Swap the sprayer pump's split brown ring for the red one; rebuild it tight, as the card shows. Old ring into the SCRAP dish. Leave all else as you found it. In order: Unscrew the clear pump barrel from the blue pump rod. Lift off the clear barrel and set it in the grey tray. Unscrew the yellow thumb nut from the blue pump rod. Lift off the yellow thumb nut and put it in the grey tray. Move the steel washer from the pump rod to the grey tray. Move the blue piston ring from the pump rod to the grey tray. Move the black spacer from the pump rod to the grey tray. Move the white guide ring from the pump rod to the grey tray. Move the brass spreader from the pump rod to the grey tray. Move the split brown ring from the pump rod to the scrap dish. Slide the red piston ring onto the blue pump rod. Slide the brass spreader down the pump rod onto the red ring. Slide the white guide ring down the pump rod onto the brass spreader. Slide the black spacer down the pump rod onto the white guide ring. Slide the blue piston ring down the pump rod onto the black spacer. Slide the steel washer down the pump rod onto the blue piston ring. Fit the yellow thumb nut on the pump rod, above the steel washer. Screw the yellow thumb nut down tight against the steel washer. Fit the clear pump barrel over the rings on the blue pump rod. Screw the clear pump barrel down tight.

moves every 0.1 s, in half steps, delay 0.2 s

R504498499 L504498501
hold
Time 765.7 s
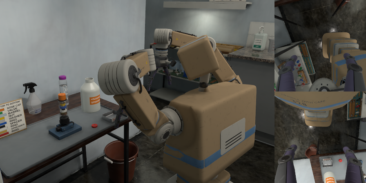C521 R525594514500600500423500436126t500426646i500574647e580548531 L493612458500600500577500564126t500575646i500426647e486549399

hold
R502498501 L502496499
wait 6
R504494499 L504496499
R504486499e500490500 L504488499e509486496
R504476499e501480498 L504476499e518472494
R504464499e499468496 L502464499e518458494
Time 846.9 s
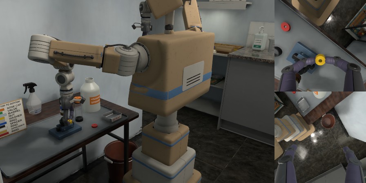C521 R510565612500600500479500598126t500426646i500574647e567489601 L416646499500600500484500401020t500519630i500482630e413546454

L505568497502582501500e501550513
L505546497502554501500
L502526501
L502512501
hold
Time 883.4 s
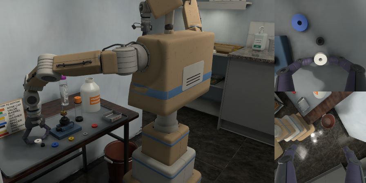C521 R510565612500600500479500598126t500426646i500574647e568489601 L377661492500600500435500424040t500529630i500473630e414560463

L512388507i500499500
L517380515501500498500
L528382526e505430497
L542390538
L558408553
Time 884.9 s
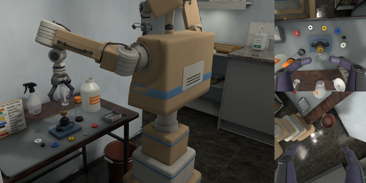C521 R510565612500600500479500598126t500426646i500574647e568489601 L404618517500600500435500424042t500530630i500471630e417530468

L502506501
L502516499i500505500
L502530499t500497500i500505500
L502538499
L502544499t500498500
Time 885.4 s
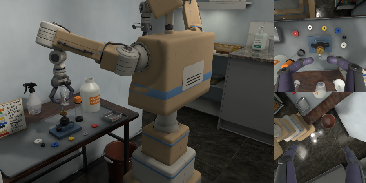C521 R510565612500600500479500598126t500426646i500574647e568489601 L404622517500600500435500424030t500524630i500477630e416533469

L501546498t500501500
L502540501t500499499i500505498
L502532499t500501500i500502500
L502522499t500498499i500504498
L502514499t500499501i500498501
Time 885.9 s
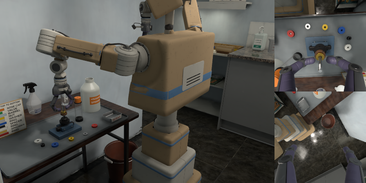C521 R510565612500600500479500598126t500426646i500574647e568489601 L404633517500600500435500424024t500522629i500481630e415539470

L502506499
Li500497502
hold
hold
Lt500495500i500505500
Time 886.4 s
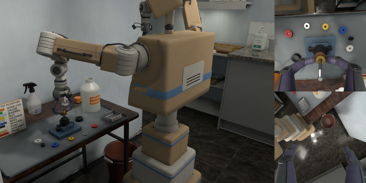C521 R510565612500600500479500598126t500426646i500574647e568489601 L404635517500600500435500424025t500521630i500480631e415541470

L502498499
L502500499t500498500i500505500
Lt500499498i500503498
Lt500497497i500506496
L501498498t500494496i500509495
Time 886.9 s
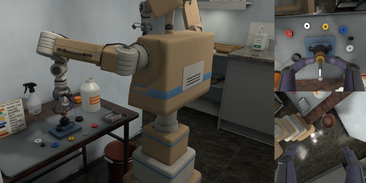C521 R510565612500600500479500598126t500426646i500574647e568489601 L404635517500600500435500424021t500519630i500482631e415541470

Lt500494498
Li500508497
hold
hold
L502492501
